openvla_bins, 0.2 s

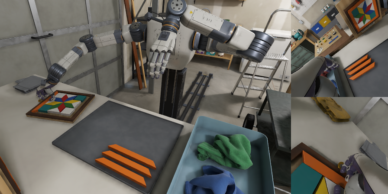R -600 22 1058, -3 87 50, -98 -11 14, 18, tips 17 24 107, 17 71 108, 6 43 69, -10 41 60, -22 40 54. L 43 -107 660, -3 86 52, 45 -45 77, 96, tips 15 12 123, 21 -106 124, 4 -106 125, -13 -107 122, -28 -104 102. Base. Camera 608, 3 -86 -52

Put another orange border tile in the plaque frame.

128 125 126 128 128 128 49 128 128 128 128 128 128 128 129 131 128 128 131 128 129 130 128 128 128 128 128 128 255 128 128 128 128 128 128 128 128 128 128 128 128 128 128 128 128 128 128
